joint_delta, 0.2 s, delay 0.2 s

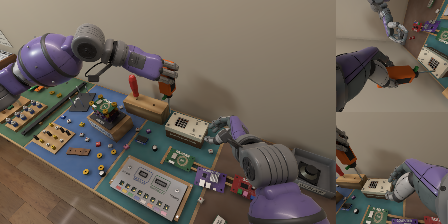R joints 42 43 -19 118 52 -59 56, 513 -131 175, 8 67 -74, 99 -10 2, 26, tips 15 27 124, 23 69 125, 6 68 125, -10 40 65. L joints 91 43 -60 105 77 -50 -56, 581 51 281, 71 -11 -70, 13 99 -3, 36, tips 12 -25 127, 23 -76 129, 2 -76 131, -17 -75 126. Torso joints 456. Base. Camera 182 -198 630, 58 36 -74, 45 -89 -7

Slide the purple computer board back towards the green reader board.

R456535467561364486473505t500496501i500501500m500502501r500500500 L479555539422607501356485t495460485i499514499m502516496r503517496 B500500500
